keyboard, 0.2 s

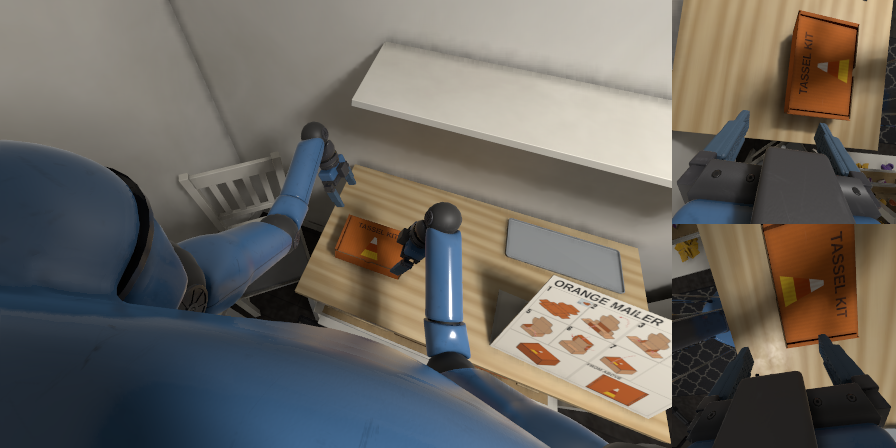R 189 730 304, -22 98 1, 37 7 93, 94. L 32 730 533, 41 88 -23, -41 -5 -91, 94. Base. Camera 898, 0 87 49, 100 0 0

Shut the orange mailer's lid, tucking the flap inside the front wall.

esc
